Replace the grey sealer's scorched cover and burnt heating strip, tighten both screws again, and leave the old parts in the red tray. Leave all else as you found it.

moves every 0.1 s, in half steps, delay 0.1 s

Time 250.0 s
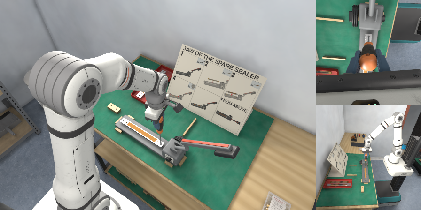C552 R497695380503600499439501420031e461574320

R499506501500612500500
R500506500500612500500
R500506500503612500500
R500506500503612500500
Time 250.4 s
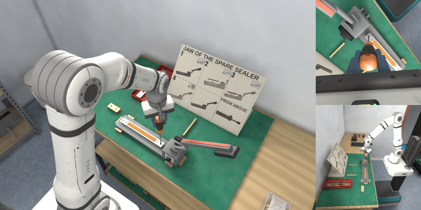C552 R497695380502600497400502491031e462574321

R500506500501612501500
R500506500501612501500
R500506500501614501500
R497506500500614500500
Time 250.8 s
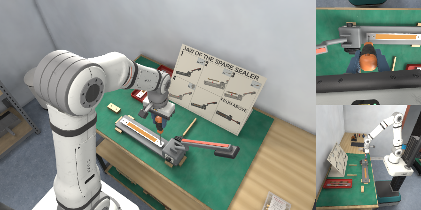C552 R497695380499600497426501567031e462575321

R497506500500612500500
R499506499503612500500
R499506499503612500500
R499506501501612501500
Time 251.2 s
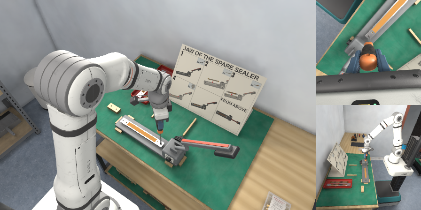C552 R497695380498600499510501599031e462574320

R499506501501612501500
R499506501501614501500
R497506500503614500500
R499506501503604500500
